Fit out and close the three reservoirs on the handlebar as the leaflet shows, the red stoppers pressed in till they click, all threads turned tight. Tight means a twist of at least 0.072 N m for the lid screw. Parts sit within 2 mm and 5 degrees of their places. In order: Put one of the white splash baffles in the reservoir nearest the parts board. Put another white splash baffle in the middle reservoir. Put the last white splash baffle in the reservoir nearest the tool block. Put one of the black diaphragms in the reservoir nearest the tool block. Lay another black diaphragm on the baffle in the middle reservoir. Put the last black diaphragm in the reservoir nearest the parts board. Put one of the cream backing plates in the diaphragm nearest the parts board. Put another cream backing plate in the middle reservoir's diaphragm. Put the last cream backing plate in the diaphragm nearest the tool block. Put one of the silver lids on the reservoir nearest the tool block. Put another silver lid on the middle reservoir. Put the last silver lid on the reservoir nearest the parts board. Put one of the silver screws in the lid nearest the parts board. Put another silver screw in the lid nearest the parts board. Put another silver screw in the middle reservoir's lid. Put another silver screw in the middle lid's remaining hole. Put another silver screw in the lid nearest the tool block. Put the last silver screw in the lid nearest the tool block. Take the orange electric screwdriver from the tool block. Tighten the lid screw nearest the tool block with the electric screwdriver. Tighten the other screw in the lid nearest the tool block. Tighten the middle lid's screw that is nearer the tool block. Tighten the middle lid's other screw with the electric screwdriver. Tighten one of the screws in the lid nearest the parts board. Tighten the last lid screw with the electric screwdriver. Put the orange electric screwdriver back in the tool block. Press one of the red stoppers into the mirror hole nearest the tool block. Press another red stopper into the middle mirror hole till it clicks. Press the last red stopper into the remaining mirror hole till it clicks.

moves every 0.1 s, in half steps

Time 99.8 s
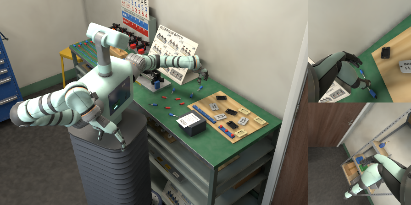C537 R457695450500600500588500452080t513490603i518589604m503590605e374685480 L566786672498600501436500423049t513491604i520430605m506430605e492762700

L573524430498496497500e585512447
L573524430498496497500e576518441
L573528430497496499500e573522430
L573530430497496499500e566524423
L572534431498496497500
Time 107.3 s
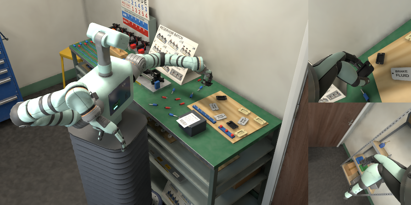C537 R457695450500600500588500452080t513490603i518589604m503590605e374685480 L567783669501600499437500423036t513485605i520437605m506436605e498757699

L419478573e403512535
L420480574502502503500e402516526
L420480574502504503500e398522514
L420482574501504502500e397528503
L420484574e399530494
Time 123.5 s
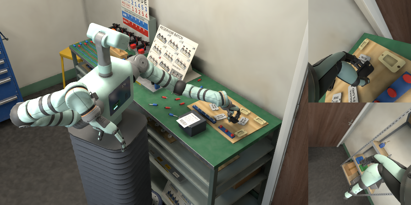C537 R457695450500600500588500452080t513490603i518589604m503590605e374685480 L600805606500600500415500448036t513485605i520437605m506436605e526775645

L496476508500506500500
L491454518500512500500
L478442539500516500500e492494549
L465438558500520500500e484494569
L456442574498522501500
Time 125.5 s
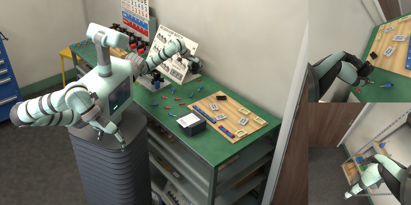C537 R457695450500600500588500453080t513490603i518589604m503590605e374685480 L551771682501600500400501494036t513485605i520437605m506437605e471772699

L432488585e433500502
L431490584e437500500
L430492582e440498498
L427492581499496503500e443498495
L427494581499494503500e448496495
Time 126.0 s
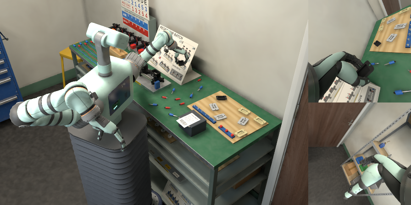C537 R457695450500600500588500452080t513490603i518589604m503590605e374685480 L530768706501600500400501495036t513485605i520437605m506437605e454773699

L426496580501492502500e449496494
L425498578501492502500e454496493
L425500578500490500500e460496491
L424502577500488500500e464496491
L423502575501488502500e468494493
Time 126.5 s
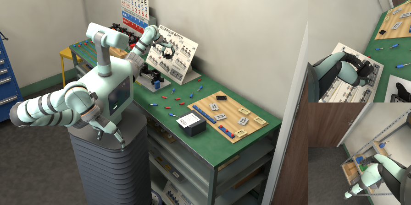C537 R457695450500600500588500452080t513490603i518589604m503590605e374685480 L512768726501600499401501488036t513485605i520437605m506437605e442772696

L422504573501488502500e472494495
L419506573499486503500e475494495
L419508570499484503500e481492496
L419508570501482502500e483492497
L419510570501480502500e487492499
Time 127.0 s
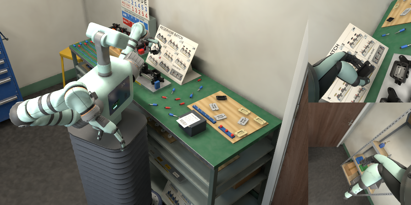C537 R457695450500600500588500452080t513490603i518589604m503590605e374685480 L488770748501600499403501474036t513485605i520437605m506437605e436770695

L418510568501478502500e491490504
L418512568501478502500e495490506
L417514567501478502500e498488508
L419514566501476502500e500484510
L418516564501474502500e498480511
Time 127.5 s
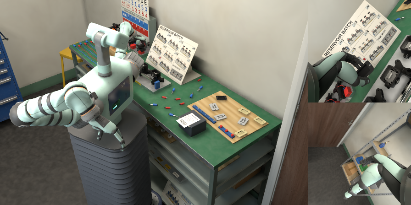C537 R457695450500600500588500452080t513490603i518589604m503590605e374685480 L465773766501600499410501455036t513485605i520437605m506437605e435766697

L423520560501474502500e498480511
L430522553502474503500e499480513
L448522538502480503500
L470520523501486502500
L485512510
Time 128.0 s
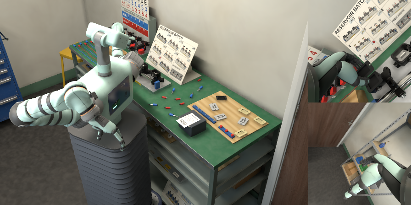C537 R456695450500600500588500453080t513490603i518589604m503590605e374685480 L449779779501600499421500439036t513485605i520437605m506437605e434761700

hold
L502498499501498502500
L502498499
B501500500
B508496501
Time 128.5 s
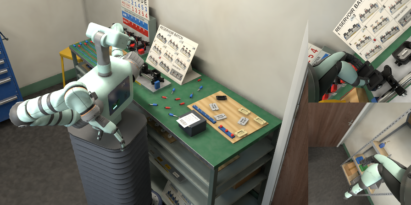C537 R457695450500600500588500453080t513490603i518589604m503590605e374685480 L449780779501600499422500438036t513485605i520437605m506437605e434761700

B521490501
B534484502
B543480503
B547478503
B544479503
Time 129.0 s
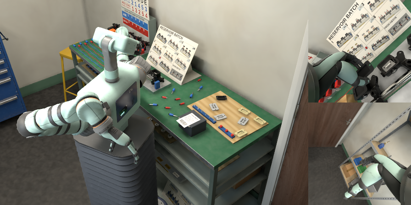C537 R471696433500600501588500453080t513490603i518589604m503590605e388685462 L460780762500600500422500437036t513485605i520437605m506437605e446762683

B535483503
B522489502
hold
hold
hold
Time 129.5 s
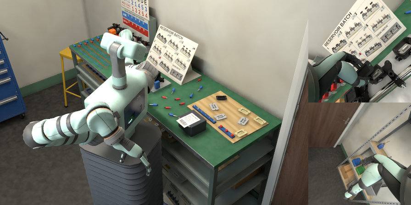C537 R478695424500600501589500454080t513490603i518589604m503590605e395685454 L465779753500600500422500437036t513485605i520437605m506437605e452761674

hold
hold
hold
hold
hold
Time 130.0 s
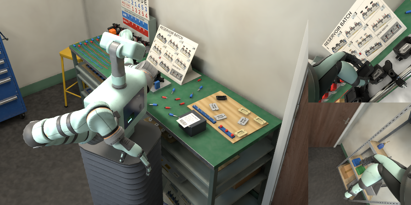C537 R478695424500600501589500454080t513490603i518589604m503590605e395685453 L465780753500600500422500437036t513485605i520437605m506437605e452761674

hold
hold
L506498498
L509496496
L511496495501502502500
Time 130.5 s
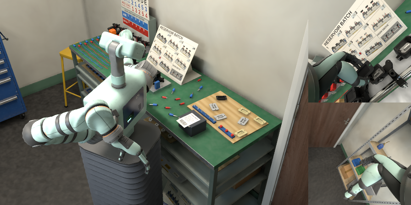C537 R478695425500600500589500454080t513490603i518589604m503590605e395685453 L466780754500600500422500437036t513485605i520437605m506437605e452761674

L509498496
L509500499
L509500499
L509498499500502500500
L508496497
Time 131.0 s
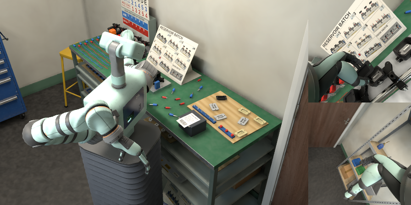C537 R478695425500600500589500454080t513490603i518589604m503590605e395685453 L468781753500600500422500438036t513485605i520437605m506437605e453762674

L505496497
hold
hold
hold
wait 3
L505496497
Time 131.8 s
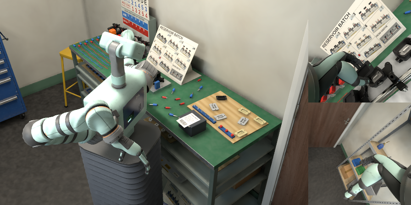C537 R478695425500600500589500454080t513490603i518589604m503590605e395685453 L468781753500600500421500438036t513485605i520437605m506437605e453762674

hold
L503496498
hold
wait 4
L502512499
L502528499
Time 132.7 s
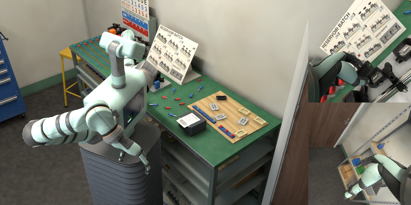C537 R478695425500600500589500454080t513490603i518589604m503590605e395685453 L469781753500600500421500438036t513485605i520437605m506437605e453763674

L502538499
L502540499
L502536499
L502530499
L501520497
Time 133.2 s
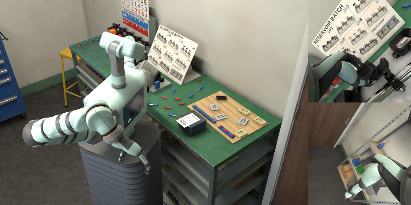C537 R478695425500600500589500454080t513490603i518589604m503590605e395685453 L468793753500600500421500438036t513485605i520437605m506437605e454767672

L503512498502498499500
L503506498
L502502499500500500500
L502502499t500499500
L502504499t500501500i500499500m500499500
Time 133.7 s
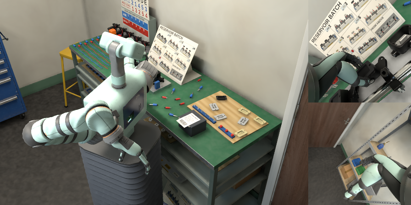C537 R478695425500600500589500454080t513490603i518589604m503590605e395685453 L469795753501600500422501438036t513485605i520437605m506437605e454768671

Lt500502500i500498500m500498500
L500504500t500501500i500499500m500499500
L500504500t500501500m500499500
Lt500504500i500497500m500496500
Lt500506500i500494500m500494500
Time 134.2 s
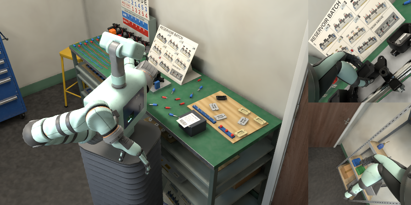C537 R478695425500600500589500454080t513490603i518589604m503590605e395685453 L469796753501600500422500438042t513488605i520434605m506433605e455769671

hold
Lt500502500i500498500m500498500
hold
hold
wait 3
L505476497e506500501
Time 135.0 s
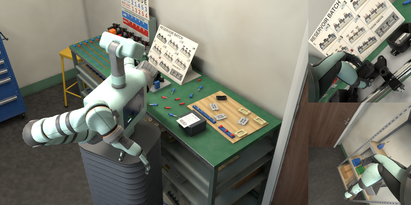C537 R478695425500600500589500454080t513490603i518589604m503590605e395685453 L468796753500600500422500438050t513492605i520430605m506429605e454769671

L509452492500496500500
L523438473500492500500
L538436453500488500500
L554442437500486500500
L565450428499484498500e498532472
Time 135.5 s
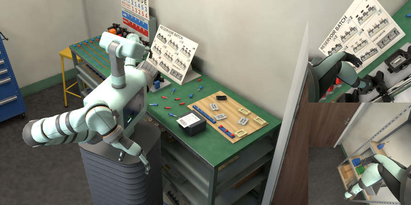C537 R478695425500600500589500454080t513490603i518589604m503590605e395685453 L478780742500600501429501430050t513492605i520430605m506429605e453773667

L569460423497484499500e501530473
L573466422497486499500e497522478
L574472424497486499500e496514483
L577476425496484498500e495508489
L580480425498484497500e498502497
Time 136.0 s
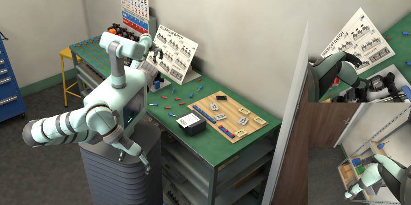C537 R478695425500600500589500454080t513490603i518589604m503590605e395685453 L498772721500600501441501419050t513492605i520430605m506429605e453779661

L581484427499486498500e502498503
L585488429497486499500e507490514
L587492432497486499500e513484523
L589498436499486498500e520480530
L592502439499484498500e527474537
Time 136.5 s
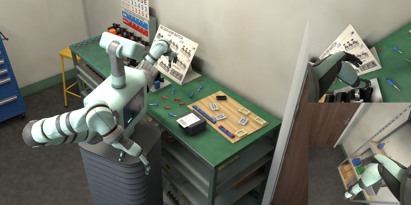C537 R478695425500600500589500454080t513490603i518589604m503590605e395685453 L521771703500600501453501412050t513492605i520430605m506429605e456776665

L593508441497484499500e537466545
L593512445497484499500e537444555
L594518450499486498500e550442553
L595522451499486498500
L594526454499484498500e579440543
